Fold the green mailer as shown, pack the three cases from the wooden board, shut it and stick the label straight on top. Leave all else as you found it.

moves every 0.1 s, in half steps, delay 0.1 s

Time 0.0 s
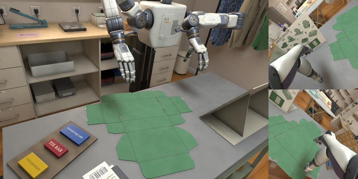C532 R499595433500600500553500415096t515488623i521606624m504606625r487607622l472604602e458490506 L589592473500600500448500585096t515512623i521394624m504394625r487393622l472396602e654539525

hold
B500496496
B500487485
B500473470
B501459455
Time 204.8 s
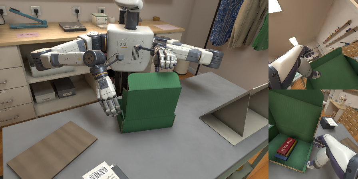C532 R492618401538592509521501402066t515505624i521585625m504586625r487588622l473589609e396596454 L532573407495557418491582557070t515496624i521411625m503411625r488410622l473409608e613579474

L498476486539500508500
L499480477536500508500e480462493
L499484470536500508500
L502488462537500510500
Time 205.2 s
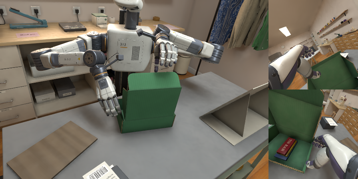C532 R492618401538592509521501402066t516505624i521585625m504586625r487588622l473589609e396596454 L530568405491575435487564576070t515496624i521411625m503411625r488410622l473409608e610572472

L501492457537500510500
L503496451536500508500
L506498447536500508500
L505498445536500508500
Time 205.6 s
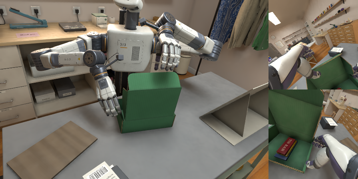C532 R492618401538592509521501402066t516505624i521585625m504586625r487588622l473589609e396596454 L530566399486588456484542589070t515496624i521411625m503411625r488410622l473409608e604569469

L505498445537500510500
L505500445536500508500
L506500447533500509500
L504502464521498505500
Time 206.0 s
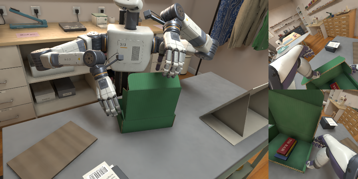C532 R492618401538592509521501402066t516505624i521585625m504586625r487588622l473589609e396596454 L530566391481595477482520596070t515496624i521411625m503411625r488410622l473409608e597567465

hold
hold
hold
hold
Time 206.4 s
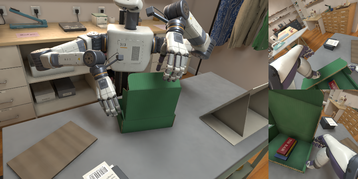C532 R492618401538592509521501402066t516505624i521585625m504586625r487588622l473589609e396596454 L530566387479597485481511598070t515496624i521411625m503411625r488410622l473409608e592565463

hold
L504508491
L505508489
L505508489
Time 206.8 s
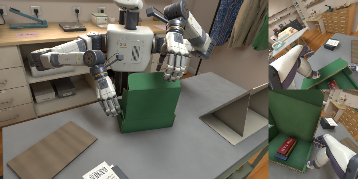C532 R492618401538592509521501402066t516505624i521585625m504586625r487588622l473589609e396596454 L531566387479597485481511598070t515496624i521411625m503411625r488410622l473409608e592566463

hold
hold
hold
L502526501504502501500e511504505
L499544509506502502500
